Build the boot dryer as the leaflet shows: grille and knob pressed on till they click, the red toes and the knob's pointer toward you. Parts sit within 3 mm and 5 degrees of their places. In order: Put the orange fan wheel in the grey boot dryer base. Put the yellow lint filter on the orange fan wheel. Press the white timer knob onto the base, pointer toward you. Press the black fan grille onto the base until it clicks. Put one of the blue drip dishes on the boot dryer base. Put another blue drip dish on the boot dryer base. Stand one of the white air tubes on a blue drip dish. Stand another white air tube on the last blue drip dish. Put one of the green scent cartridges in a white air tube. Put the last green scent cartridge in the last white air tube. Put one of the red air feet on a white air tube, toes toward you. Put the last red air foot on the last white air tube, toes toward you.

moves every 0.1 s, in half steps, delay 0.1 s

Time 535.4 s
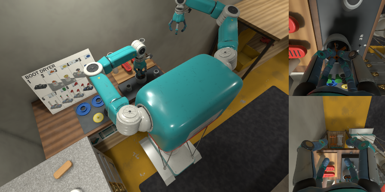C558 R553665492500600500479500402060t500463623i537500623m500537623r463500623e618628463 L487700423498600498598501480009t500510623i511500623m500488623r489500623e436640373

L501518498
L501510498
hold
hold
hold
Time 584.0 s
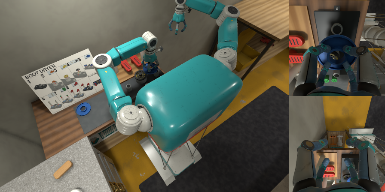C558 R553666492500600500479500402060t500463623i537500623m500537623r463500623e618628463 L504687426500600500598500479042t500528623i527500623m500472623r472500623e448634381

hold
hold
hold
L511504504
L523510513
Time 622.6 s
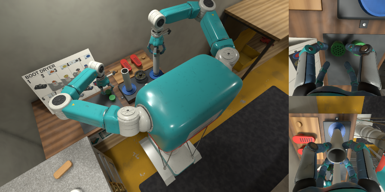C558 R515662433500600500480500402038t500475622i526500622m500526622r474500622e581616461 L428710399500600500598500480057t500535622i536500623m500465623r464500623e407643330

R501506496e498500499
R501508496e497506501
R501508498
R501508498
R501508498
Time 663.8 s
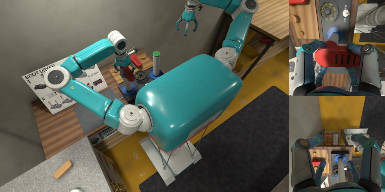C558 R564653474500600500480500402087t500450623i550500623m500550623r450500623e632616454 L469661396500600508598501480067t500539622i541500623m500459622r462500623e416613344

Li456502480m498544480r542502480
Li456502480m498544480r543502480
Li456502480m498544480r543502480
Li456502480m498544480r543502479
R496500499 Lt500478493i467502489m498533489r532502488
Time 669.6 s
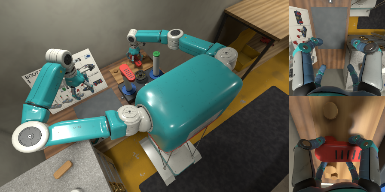C558 R474712472495600503478502402073t500456623i543500623m500543623r455500623e544648443 L419651358500600500598500480087t500550623i550500623m500450623r451500623e412613287

Ri495500500m500500501
Rt500508499i491500499m500491499r510500499
Rt500521496i473500492m500473492r530500492
Rt500532490i458500482m500458481r544500482
Rt500533488i456500478m500456478r546500479
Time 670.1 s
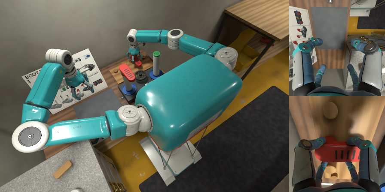C558 R474712472495600503478502402069t500457623i540500623m500540623r457500623e544648443 L419651358500600500598500480087t500550623i550500623m500450623r451500623e412613287

R501488496m500457479
R501474496
R501454496
R501438496
R501420498501498498500
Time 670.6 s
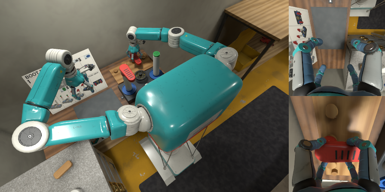C558 R474705472495600503478502402066t500459623i539500623m500539622r458500623e544645445 L419651358500600500598500480087t500550623i550500623m500450623r451500623e412613287

R503402499
R508392494498500499500e506440506
R516392485498500499500e519440513
R526396475e527446520
R535400468e538448524
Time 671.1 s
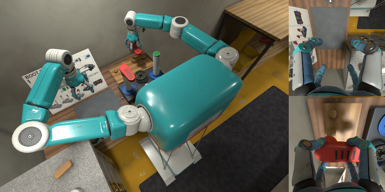C558 R476678470496600503479502402066t500459623i539500623m500539622r458500623e547631447 L419651358500600500598500480087t500550623i550500623m500450623r451500623e412614287

R541404462498500499500e545452522
R548410455499500497500e540454519
R554416451499500497500e543456517
R558424444e549462518
R566438439e551468518
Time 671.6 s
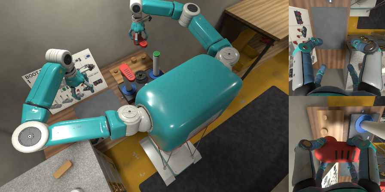C558 R489654458497600502479502402066t500459623i539500623m500539622r458500623e559618453 L419651358500600500598500480087t500550623i550500623m500450623r451500623e412613287

R571452432e561458513
R571468432497498497500e558462510
R567480437
R554490449
R541498462
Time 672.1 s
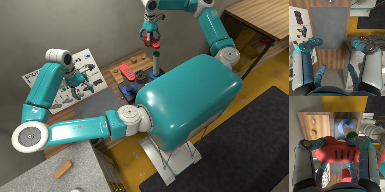C558 R506645442498600502480501402066t500459623i539500623m500539622r458500623e575608457 L419651358500600500598500480087t500550623i550500623m500450623r451500623e412613287

R527498473
R511498487
hold
R501498498498500499500
hold
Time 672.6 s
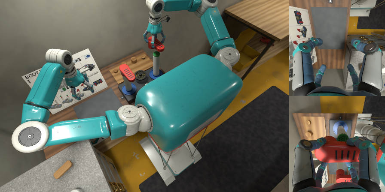C558 R512645437499600501480501402066t500459623i539500623m500539622r458500623e579608458 L419651358500600500598500480087t500550623i550500623m500450623r451500623e412613287

R505498491502500501500
R514500479505500504500
R523502466507500505500
R530506458507500505500m501458480
R529510461507500505500
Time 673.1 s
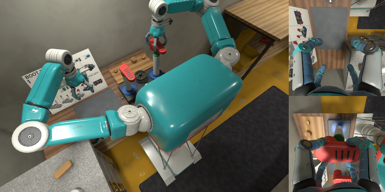C558 R515646431496600504480504402066t500459623i539500623m500539622r458500623e581607458 L419651358500600500598500480087t500550623i550500623m500450623r451500623e412613287

R522514469507500505500e511490498
R513516481507500505500e507494498
R505514491
R501508496
R501502498m501458480
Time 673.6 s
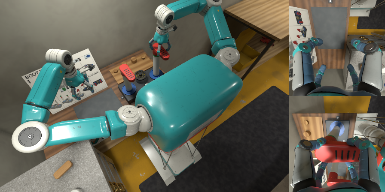C558 R519650426493599509479508402066t500459623i539500623m500539622r458500623e584606458 L419651358500600500598500480087t500550623i550500623m500450623r451500623e412613287

Rm501458480
Rm501458480
Rm501458480
R501500498m501458480
R503504499m501458480
R503506499m501458480
R503506499t500532488m502458480
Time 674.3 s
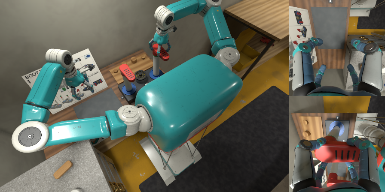C558 R519651426493599509479508402066t500459623i539500623m500539622r458500623e584607459 L419651358500600500598500480087t500550623i550500623m500450623r451500623e412613287

R501506498m502458480
R501506496i457501479m502458480
R504506495i457501479m502458480r545501480
R503504497i457501479m502458480r545501480
R501502498i457501479m502458480r545501480
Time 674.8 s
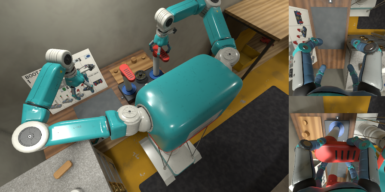C558 R519654426493599509479508402066t500459623i538500623m500539622r458500623e583608459 L419651358500600500598500480087t500550623i550500623m500450623r451500623e412613287

R500500500i457501479m502458480r545501480
R499500502i457501479m502458480r545501480
R499500502i457501479m502458480r545501480
R499500502i457501479m502458480r545501480
R499500502499500497500i457501479m502458480r545501480
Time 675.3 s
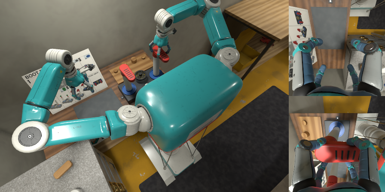C558 R519655426493599509479508402066t500459623i538500623m500539622r458500623e583609459 L419651358500600500598500480087t500550623i550500623m500450623r451500623e412613287

R500502500495502496500i457501479m502458480r545501480
R500504500491502495500i457501479m502458480r545501480
R500504500491500495500i457501479m502458480r545501480
R500506500491500495500i457501479m502458480r545501480
R500506500493500495500i457501479m502458480r545501480
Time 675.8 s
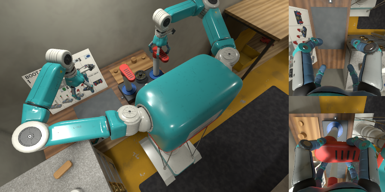C558 R518656427497600504479503402066t500459623i538500623m500539622r458500623e583611460 L419651358500600500598500480087t500550623i550500623m500450623r451500623e412613287

R500508500i457501479m502458480r545501480
R501508498i457501479m502458480r545501480
R501506496i457501479m502458480r545501480
R501504498i457501479m502458480r545501480
Ri457501479m502458480r545501480
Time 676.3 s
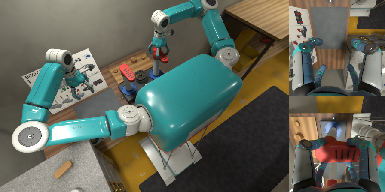C558 R518659427499600501479501402066t500459623i538500623m500539622r458500623e582613460 L419651358500600500598500480087t500550623i550500623m500450623r451500623e412613287

Ri457501479m502458480r545501480
Ri457501479m502458480r545501480
Ri457501479m502458480r545501480
Rt500517496i476501493m501476494r525501494
Rt500501500i499500500m500499500r501500500
Rt500499500i501500500m500501500r499500500
Rt500498500i502500500m500502500r498500500
Rt500497500i503500500m500503500r497500500
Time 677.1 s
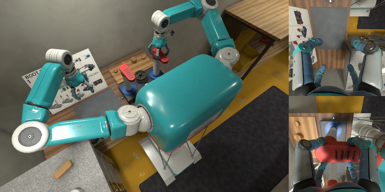C558 R518659427499600501479501402070t500457623i541500623m500541623r456500623e582613460 L419651358500600500598500480087t500550623i550500623m500450623r451500623e412613287

Rt500493500i509500500m500509500r493500500
Rt500492500i510500500m500510500r493500500
Rt500496500i507500500m500507500r496500500
Ri503500500m500503500r499500500
hold
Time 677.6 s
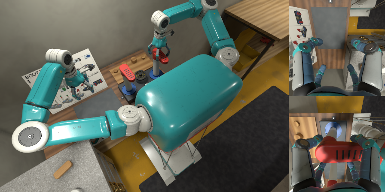C558 R518660427499600501479501402086t500450623i549500623m500549623r450500623e582613461 L419651358500600500598500480087t500550623i550500623m500450623r451500623e412613287

R503488499i499500500m500499500r501500500
R503470499
R510452501499500502500
R523440508495500507500
R539436516492498510500
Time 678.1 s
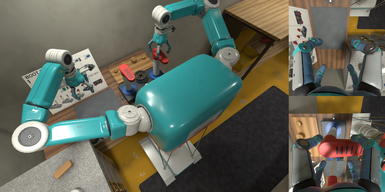C558 R519652428498600500479500402086t500450623i550500623m500550623r450500623e583611460 L419651358500600500598500480087t500550623i550500623m500450623r451500623e412613287

R555434524492498510500
R560440528492500510500e582486497
R557448525492500510500
R549458522493500508500
R538468518493500508500
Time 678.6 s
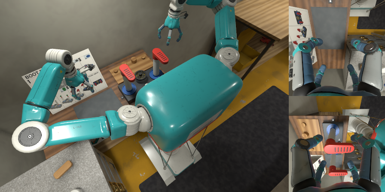C558 R532638434488599493480491402086t500450623i550500623m500550623r450500623e603607460 L419651358500600500598500480087t500550623i550500623m500450623r451500623e412613287

R524478511494500506500
R512490502497500503500
hold
hold
hold
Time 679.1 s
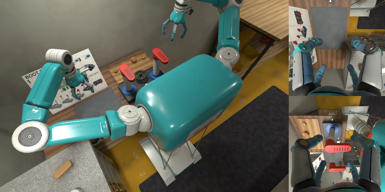C558 R538633437484598489481486403086t500450623i550500623m500550623r450500623e611608459 L419651358500600500598500480087t500550623i550500623m500450623r451500623e412613287

hold
hold
hold
hold
hold
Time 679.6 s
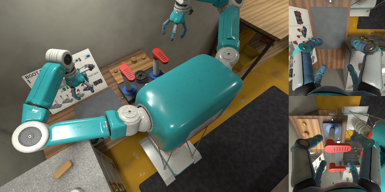C558 R538634437484598489481486403086t500450623i550500623m500550623r450500623e611608459 L419651358500600500598500480087t500550623i550500623m500450623r451500623e412613287

done
